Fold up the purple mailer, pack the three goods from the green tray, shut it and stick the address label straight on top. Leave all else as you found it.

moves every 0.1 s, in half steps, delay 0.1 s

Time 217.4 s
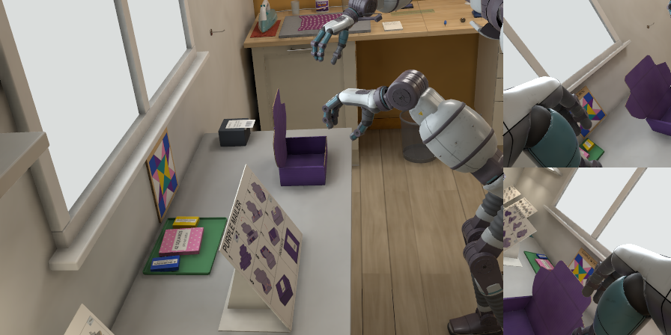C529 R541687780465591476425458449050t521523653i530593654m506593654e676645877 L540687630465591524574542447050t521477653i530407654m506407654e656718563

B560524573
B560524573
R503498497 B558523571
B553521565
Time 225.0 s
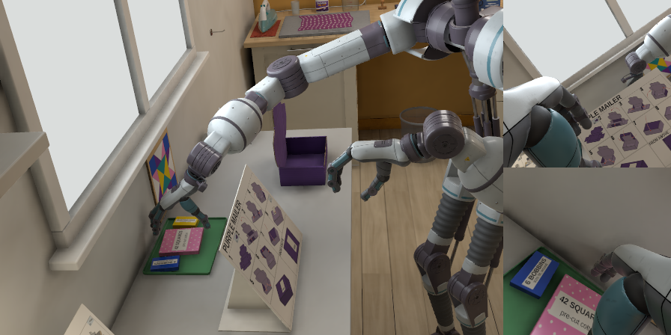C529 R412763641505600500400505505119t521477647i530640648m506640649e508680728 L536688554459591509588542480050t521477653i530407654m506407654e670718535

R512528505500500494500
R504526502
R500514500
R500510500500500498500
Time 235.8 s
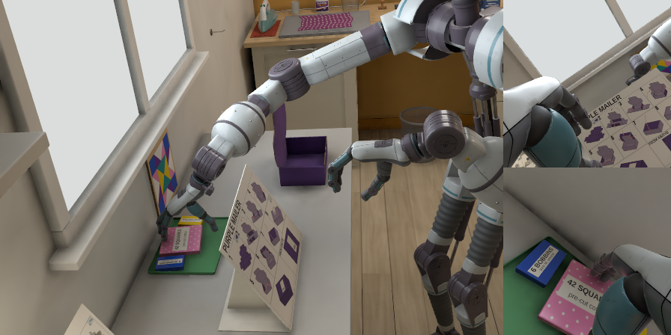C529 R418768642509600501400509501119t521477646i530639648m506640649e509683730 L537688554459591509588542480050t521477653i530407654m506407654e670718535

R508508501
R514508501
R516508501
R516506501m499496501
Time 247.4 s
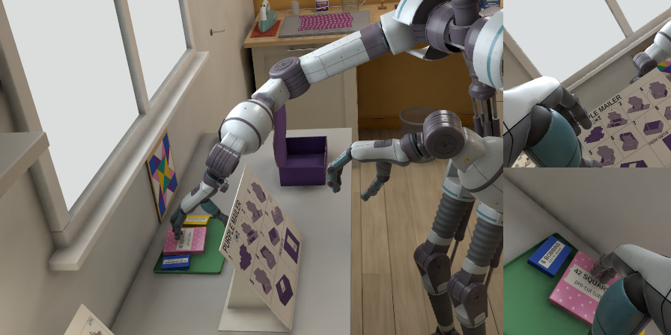C529 R428766641509600500400509500119t522477647i530639648m506636650e509684737 L536688554459591509588542480050t521477653i530407654m506407654e670718535

R466498506499500514500m500504499
hold
R498502500
hold
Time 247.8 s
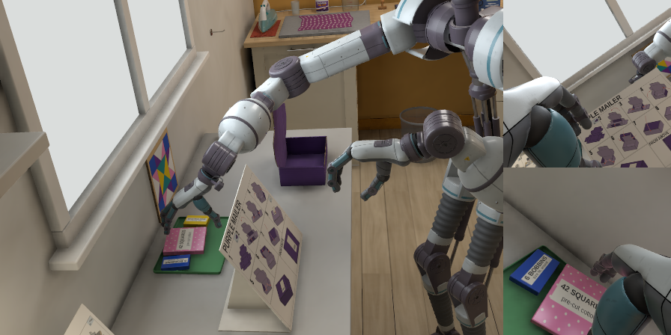C529 R421764643500600500400500500119t522477647i530639648m506640649e509684737 L536687554459591509588542480050t521477653i530407654m506407654e670718535

hold
hold
R486522499
R474542500
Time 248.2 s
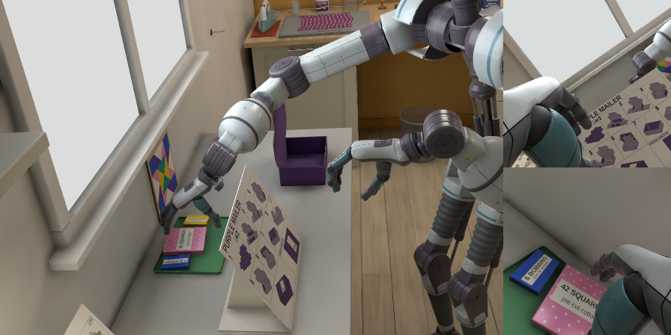C529 R421764643500600500400500500119t522477647i530639648m506640649e509684737 L536687554459591509588542480050t521477653i530407654m506407654e670718535

R480550499e504514472
R492542497e503512482
R502530500
R510530501
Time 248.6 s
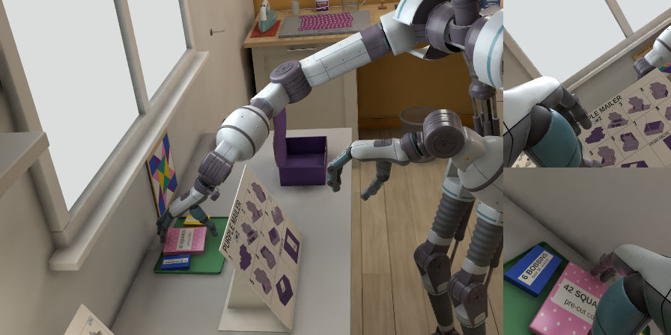C529 R417772642500600500400500501119t522477647i530640648m506641649e510686732 L536687554459591509588542480050t521477653i530407654m506407654e670718535

R510512499m500499500
R514516499
R514518499m500497501
R512520501i499498500m500495502
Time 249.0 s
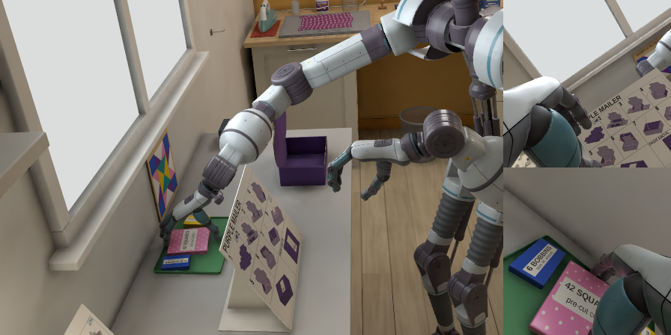C529 R419775642499600500400499500119t522477646i530641648m506644647e511688733 L536687554459591509588542480050t521477653i530407654m506407654e670718535

Rm500493503
Ri499496501m500491504
Ri500497501m500493502
Rt500504501i500496502
Rt500508503i500493503
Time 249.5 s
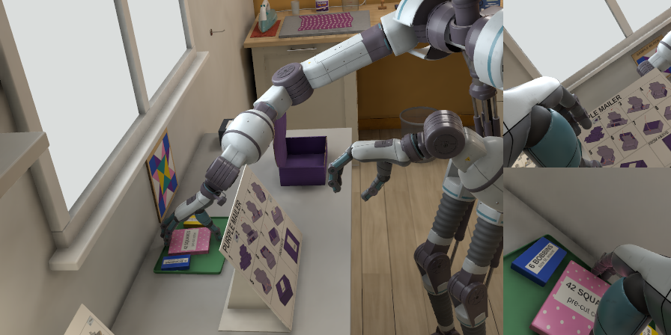C529 R419776642497600500400497500119t522477646i529641647m505646647e511689733 L537688554459591509588542480050t521477653i530407654m506407654e671718535

Rt500514504i500489504m501490502
R504512502t500519505i500485505m501489503
hold
hold
Ri500496501m500488503
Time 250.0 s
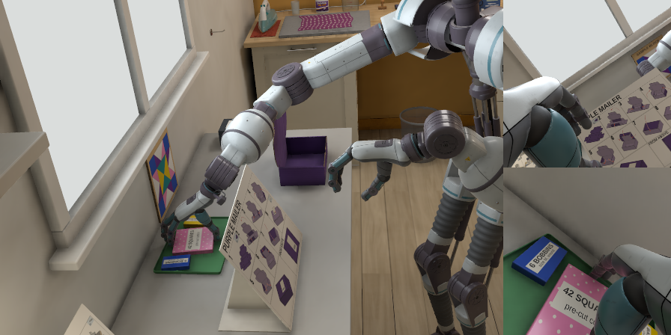C529 R420775642498600500400498500119t521485649i529630651m506646646e511689733 L537688554459591509588542480050t521477653i530407654m506407654e670718535

hold
Rt500512503i500495502
Rm500487504
hold
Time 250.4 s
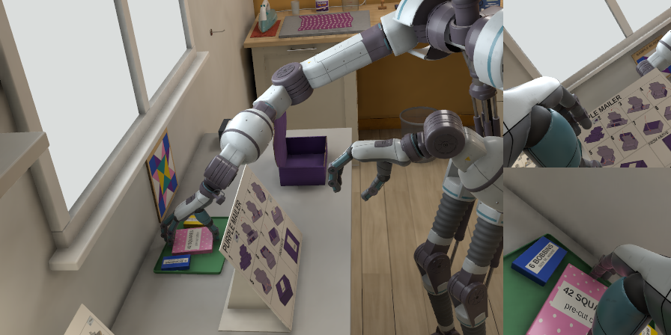C529 R420775642499600500400499500119t521487650i530630651m506645646e511689733 L537688554459591509588542480050t521477653i530407654m506407654e670718535

Rt500513503i500493502
hold
R502514500
R502506500m500486505
R504496502
R504480502i499492502
R502464500t501512502i499489503m500494502
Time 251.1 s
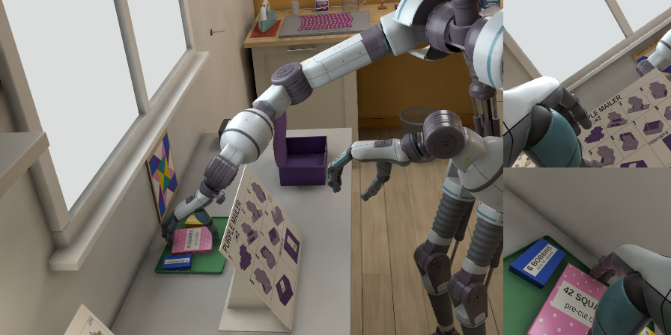C529 R420775642499600500400499500119t521489651i530631651m506639649e511688734 L536688554459591509588542480050t521477653i530407654m506407654e670718535

R500450500t501513503i499488504
R500452500t501512503m500497501e492472506
R502474500
Rm500496501
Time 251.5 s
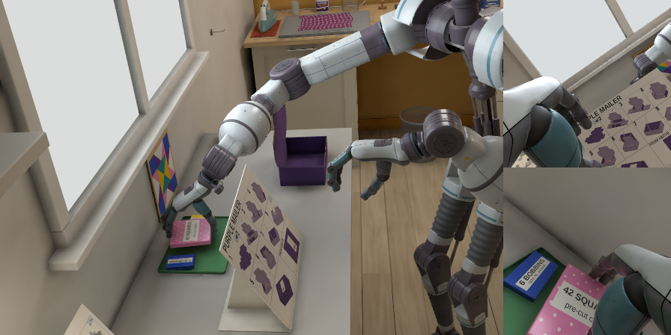C529 R420766642500600500400500500119t521489651i530631652m506633651e510684736 L536687554459591509588542480050t521477653i530407654m506407654e670718535

Rt501514503i499488503m500497501
hold
R500492504500498500500
R505452520502490500500
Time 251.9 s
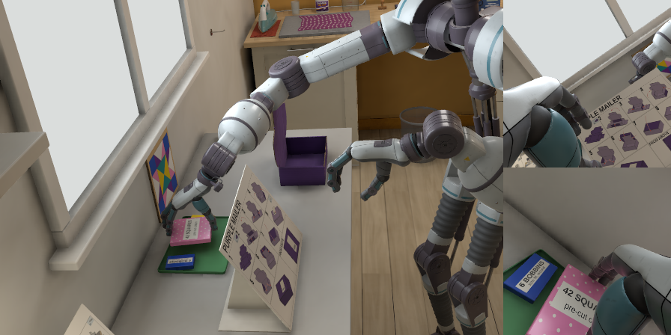C529 R420764642500600500400500500119t521488651i529630652m506631652e509683736 L536687554459591509588542480050t521477653i530407654m506407654e670718535

R512410535502480500500t500515503i500487503m500497501
R525388547502476500500e496442590
R542396555502474498500e502442596
R554404557504472496500e510448600
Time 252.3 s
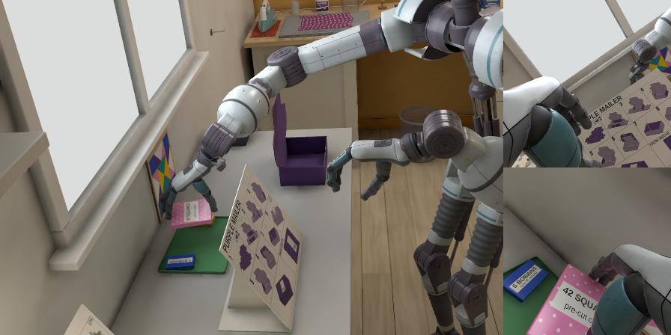C529 R423748648499600501401499489119t521488652i530630652m506631652e508676749 L536687554459591510588542480050t521477653i530407654m506407654e670718535

R563406552502470498500e518450599
R577416549502470498500e524456597
R587422551502470498500t501518504i499484505m500491503e530460594
R593430548504470498500t501522505i499482506e534464590
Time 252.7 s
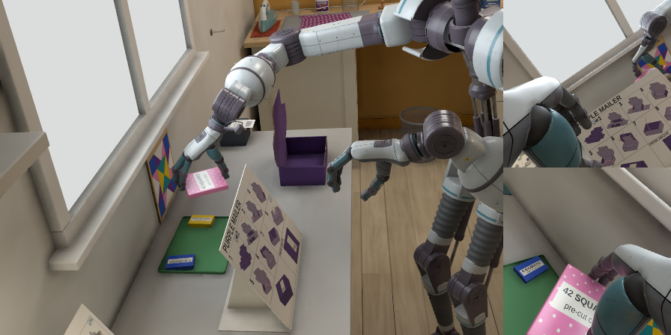C529 R434731658499600503404500471119t521488652i530630652m506631652e512665770 L536688554459591510588542480050t521477653i530407654m506407654e670718535

R599440548504470498500e537466586
R605448545502470498500e543470585
R609456547502468498500e549472583
R613466549502468498500m501495501e553474581
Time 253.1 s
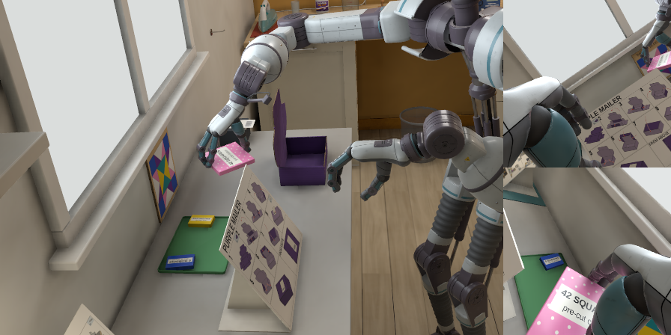C529 R457715670497600504414500448119t521486652i530628654m505628655e520659789 L536688554459591510588542480050t521477653i530407654m506407654e670718535

R613474549502470498500e555476579
R615484551502470498500
R616490553502468498500
R612498559502468498500
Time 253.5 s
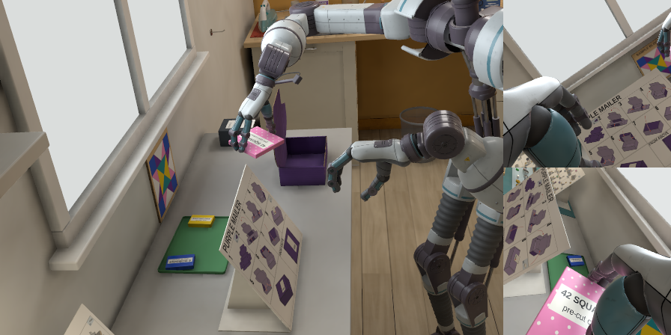C529 R480710680495600504428500431119t521487652i530628654m506628655e533654807 L536688554459591510588542480050t521477653i530407654m506407654e670718535

R610510563502470498500
R605520570500470498500
R599530574500470498500
R587542581500472498500
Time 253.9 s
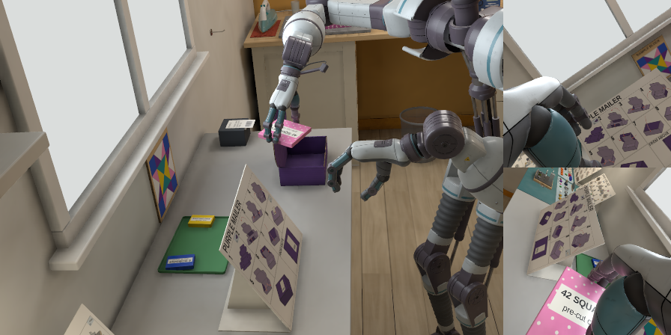C529 R503711693493600504446500416119t521487652i530628654m506628655e550650823 L536688554459591510588542480050t521477653i530407654m506407654e670718535

R578552585500472498500
R562560590502474498500
R546568595502478498500
R528574596500480498500e586474533
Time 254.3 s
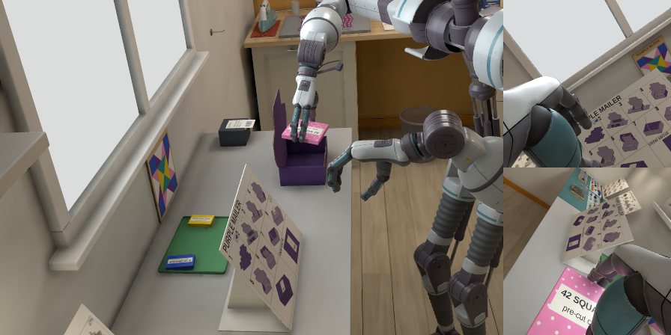C529 R520721711492600503464500407119t521487652i530628654m506628655e574644837 L536687554459591510588542480050t521477653i530407654m506407654e670718535

R512578597500482500500
R496580596500484500500
R484584593502484498500
R469586582502486498500
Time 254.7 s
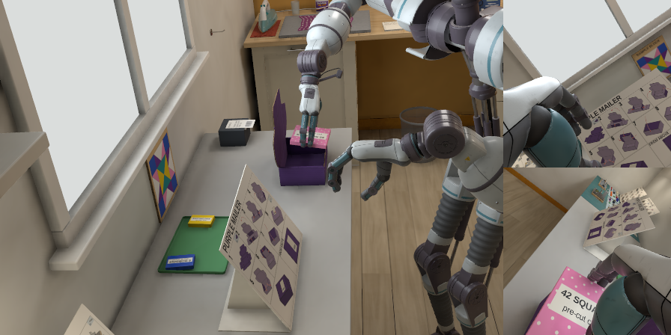C529 R524737731491600501477499403119t521487652i530628654m506628655e589638842 L536688554459591510588542480050t521477653i530407654m506407654e671718535

R460588567502486500500
R467584542
R481578519502496500500
R490572505
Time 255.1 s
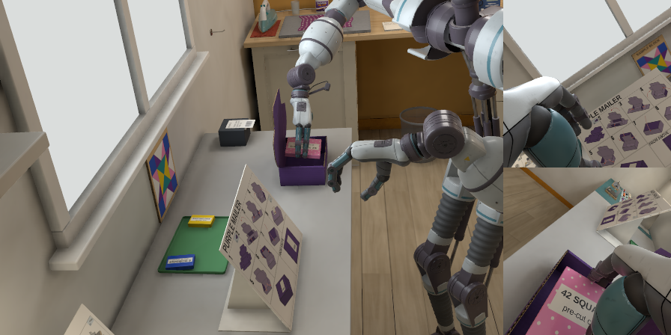C529 R517755745492600501486499401119t521487652i530628654m506628655e585640841 L536688554459591509588542480050t521477653i530407654m506407654e670718535

R494568500
R496558500
R498548500
R498534500
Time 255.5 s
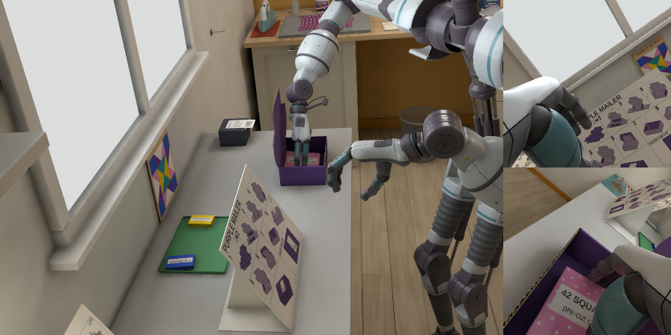C529 R515770746492600501486500401119t521487652i530628654m506628655e576646838 L536688554459591509588542480050t521477653i530407654m506407654e670718535

R502522500
R502514502
R500514502
hold
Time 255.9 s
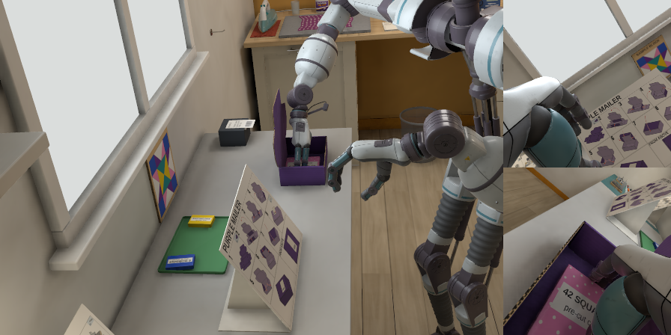C529 R515774746492600500486499401119t521486652i529628654m506628655e575647837 L537688554459591509588542480050t521477653i530407654m506407654e670718535

Rt501526505i500485503m500493500
R498500500500500500500
hold
hold
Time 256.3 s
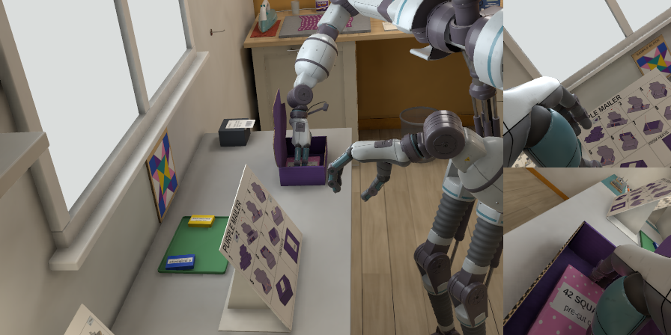C529 R515774746492600500486499401119t521486652i529627654m506627655e575647837 L536688554459591510588542480050t521477653i530407654m506407654e671718535

hold
hold
R500500500500500500500
hold
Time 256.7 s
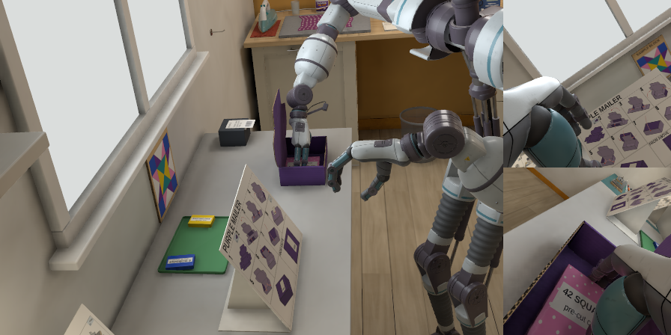C529 R515774746492600500486499401119t521486652i529627654m506627654e575647837 L536688554459591509588542480050t521477653i530407654m506407654e670718535

hold
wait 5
Rt500521505i500487504m500494501
Rt500509502i500495501m500498500
Rt500499500i500499500m500501500
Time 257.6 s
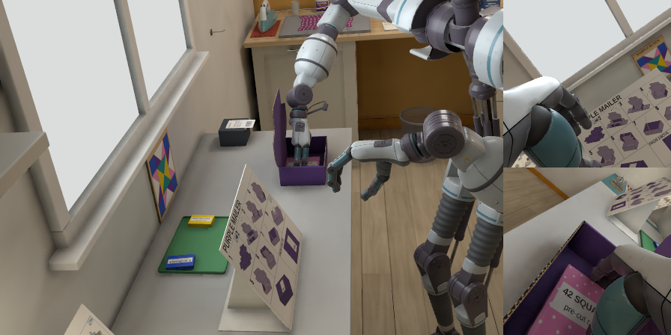C529 R515774746492600501486499401119t521487652i529628654m506628654e575647837 L536688554459591509588542480050t521477653i530407654m506407654e670718535

Ri500501500
Rt500499500
Rm500501500
Rt500499499i500501500m500502500
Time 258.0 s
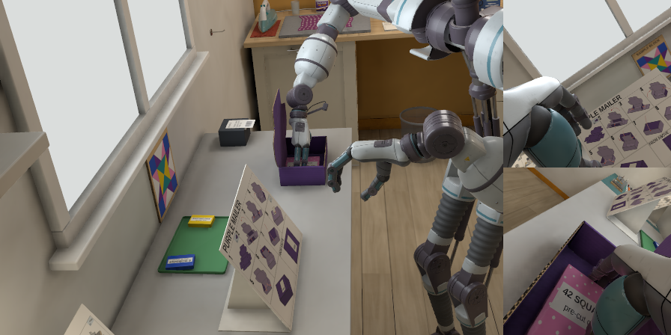C529 R515774746492600501486499401119t521484651i529630653m506629654e575647837 L536688554459591509588542480050t521477653i530407654m506407654e670718535

Rt500494496i500506497m500507497
Rt499489493i500514493m500510495
Rt500491495i500513493m500508495
Rt500497498i501512493
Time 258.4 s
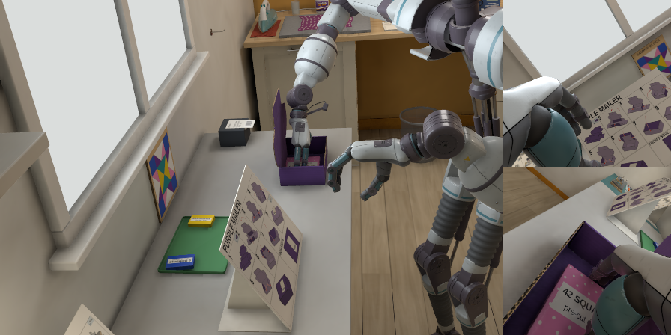C529 R515774746492600500486499401119t521475646i529635651m506637651e575647837 L536688554459591509588542480050t521477653i530407654m506407654e670718535

Rt501501501i501507496
Ri501505497
Rt500502500
Ri500504497
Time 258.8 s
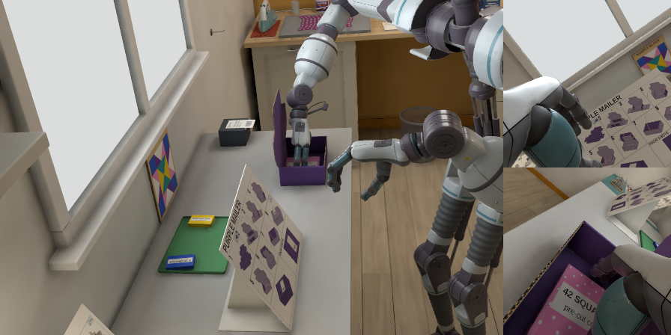C529 R515774746492600500486499401119t521476646i530639650m506640649e575647837 L536688554459591509588542480050t521477653i530407654m506407654e670718535

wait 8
R500492500502500500500
R502482502
R504458502
R508432499
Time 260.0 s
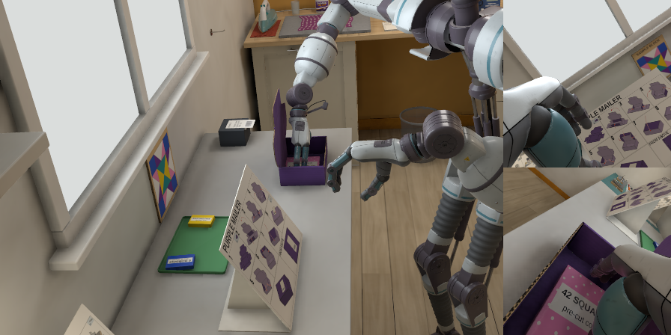C529 R515772746492600501486500401119t521477647i530639650m506640649e575646838 L536688554459591509588542480050t521477653i530407654m506407654e670718535

R508416498
R508416498
R506444500500498500500
R502478500
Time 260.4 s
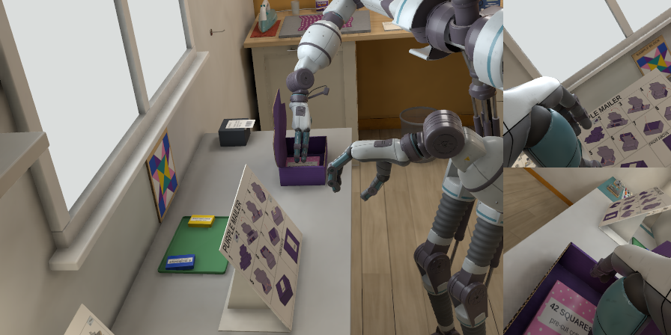C529 R516756746491600501486500401119t521477647i530639650m506640649e584640841 L536688554459591509588542480050t521477653i530407654m506407654e670718535

hold
hold
R505452484498504498500
R508402465496510498500
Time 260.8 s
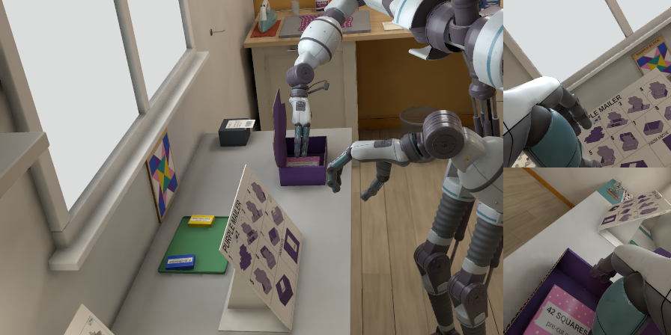C529 R517753746491600501487500401119t521477647i530639650m506640649e585639841 L536688554459591509588542480050t521477653i530407654m506407654e670718535

R497378452496512498500e526488506
R484386445496510496500e504504502
R470392440494512496500
R460394436494514496500
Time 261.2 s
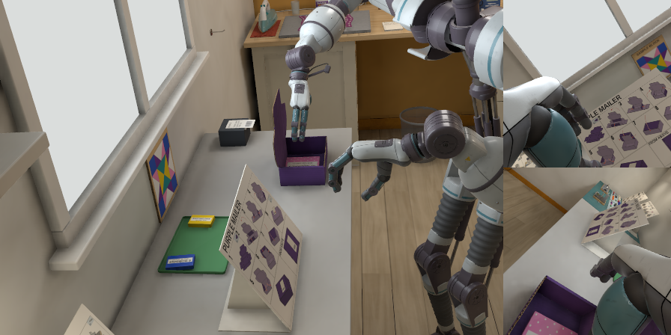C529 R517733738493600499480498402119t521477647i530639650m506640649e590637843 L537688554459591509588542480050t521477653i530407654m506407654e671718535

R456400437494514496500
R456400433492516499500
R451404429490522499500
R447408429488526499500
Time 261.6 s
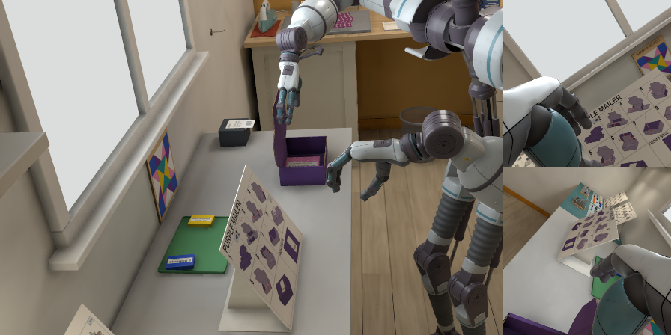C529 R507708723495600495469494405119t521477647i530639650m506640649e582639840 L536688554459591509588542480050t521477653i530407654m506407654e670718535

R438414432486530503500
R436424440486532505500
R460454462490522505500
R487484487494508502500
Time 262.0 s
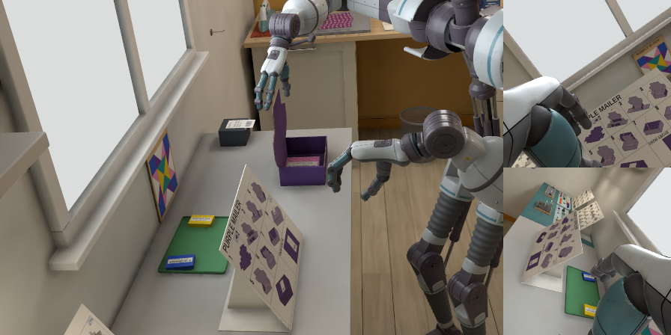C529 R496692709493599488452487413119t521477647i530639650m506640649e569643835 L536688554459591509588542480050t521477653i530407654m506407654e670718535

hold
R502500504
hold
B501502500
